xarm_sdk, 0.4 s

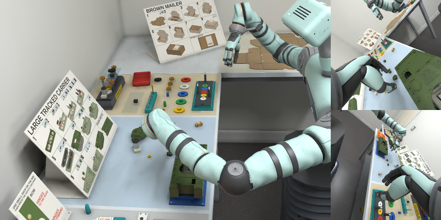R 392 -350 203, 0 0 -100, 53 85 0, 26, tips 12 20 104, 18 59 105, 4 59 106. L 592 74 105, -1 -16 -99, 2 99 -16, 21, tips 13 -15 104, 13 -61 105, 5 -37 62. Base. Camera 384 1183 919, 17 -84 -52, -99 -14 -9
right.set_servo_cartesian([391.9, -349.9, 202.5, -179.9, 0.0, 148.0])
right.set_gripper_position(274)
right.move_thumb(12.5, 20.4, 104.2)
right.move_index(17.6, 59.1, 104.9)
right.move_middle(3.8, 58.9, 105.6)
left.set_servo_cartesian([592.1, 74.2, 105.1, -170.9, -0.6, 179.0])
left.set_gripper_position(222)
left.move_thumb(12.9, -15.2, 104.4)
left.move_index(13.1, -61.0, 105.1)
left.move_middle(5.4, -36.7, 62.1)
base.move(0.0, 0.0, 0.0)

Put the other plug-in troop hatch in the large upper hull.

right.set_servo_cartesian([391.9, -350.1, 202.4, -179.9, 0.0, 148.0])
right.set_gripper_position(277)
right.move_thumb(12.4, 20.1, 104.2)
right.move_index(17.5, 58.5, 104.7)
right.move_middle(3.8, 59.4, 104.8)
left.set_servo_cartesian([614.1, -15.2, 102.0, -177.3, -0.1, 178.9])
left.set_gripper_position(285)
left.move_thumb(12.9, -11.4, 104.6)
left.move_index(12.8, -65.9, 105.3)
left.move_middle(4.4, -36.6, 62.4)
